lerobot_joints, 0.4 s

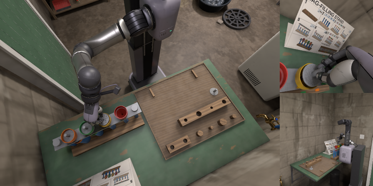R joints 148 103 65 106 -119 -96 42, 386 -501 289, 2 4 -100, 70 -71 -1, 4, tips 13 29 104, 20 46 106, 5 45 105, -8 36 47. Torso joints 812. Base. Camera 574 -400 869, -33 15 -93, 49 87 -3
{"j1.pos": 147.8, "j2.pos": 103.2, "j3.pos": 65.0, "j4.pos": 106.0, "j5.pos": -118.8, "j6.pos": -96.1, "j7.pos": 41.7, "grip.pos": 5, "thumb_x.pos": 12.6, "thumb_y.pos": 29.0, "thumb_z.pos": 104.3, "index_x.pos": 20.1, "index_y.pos": 46.3, "index_z.pos": 106.0, "middle_x.pos": 5.2, "middle_y.pos": 45.0, "middle_z.pos": 104.7, "ring_x.pos": -8.4, "ring_y.pos": 36.4, "ring_z.pos": 46.6, "t1.pos": 812.2, "forward.pos": 0.0, "left.pos": 0.0, "turn_left.pos": 0.0}

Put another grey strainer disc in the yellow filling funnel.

{"j1.pos": 147.1, "j2.pos": 104.8, "j3.pos": 64.3, "j4.pos": 107.0, "j5.pos": -119.3, "j6.pos": -94.7, "j7.pos": 41.9, "grip.pos": 0, "thumb_x.pos": 14.7, "thumb_y.pos": 36.2, "thumb_z.pos": 102.3, "index_x.pos": 18.4, "index_y.pos": 39.1, "index_z.pos": 103.5, "middle_x.pos": 5.1, "middle_y.pos": 43.6, "middle_z.pos": 104.1, "ring_x.pos": -8.4, "ring_y.pos": 36.4, "ring_z.pos": 46.5, "t1.pos": 812.2, "forward.pos": 0.1, "left.pos": -0.1, "turn_left.pos": 0.0}
